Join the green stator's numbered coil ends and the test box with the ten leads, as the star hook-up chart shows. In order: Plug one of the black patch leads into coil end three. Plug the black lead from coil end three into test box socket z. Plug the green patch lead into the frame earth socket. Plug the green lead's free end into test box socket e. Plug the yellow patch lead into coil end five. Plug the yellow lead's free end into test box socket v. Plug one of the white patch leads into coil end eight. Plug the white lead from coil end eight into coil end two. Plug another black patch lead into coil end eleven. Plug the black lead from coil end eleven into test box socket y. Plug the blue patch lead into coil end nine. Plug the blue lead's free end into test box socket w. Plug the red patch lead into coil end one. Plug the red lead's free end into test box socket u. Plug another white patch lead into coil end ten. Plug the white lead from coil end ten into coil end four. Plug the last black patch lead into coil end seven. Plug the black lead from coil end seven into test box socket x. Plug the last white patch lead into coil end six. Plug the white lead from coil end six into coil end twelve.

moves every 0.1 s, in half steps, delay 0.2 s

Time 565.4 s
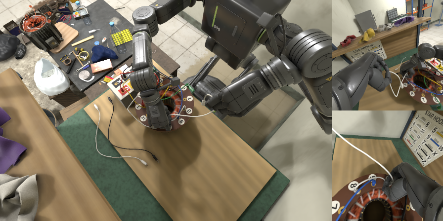C568 R497667301531595509507507401000t524541606i519551608m507544565r490542557l478541552e474630398 L526606296463591518574517565000t518461607i519448608m507455563r490457556l478458551e618619290

Rt492481500i497518500m499500506r500500502
Rt493484499i498509500r500500502l500500502
Rt499496499
Rt502502500i500498500m500500501r500500502
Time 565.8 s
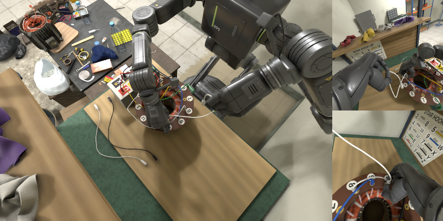C568 R495668301531595509507507400012t517528607i518566607m507544571r490541562l478540557e474630399 L526606296463591518574517565000t518461607i519448608m507455563r490457556l478458551e618619290

Rt502505500r500500502l501500501
R496494503498498499500t501503500i500499500r500500502
R485486503496496498500
R475480505495492497500r500499501l500500501
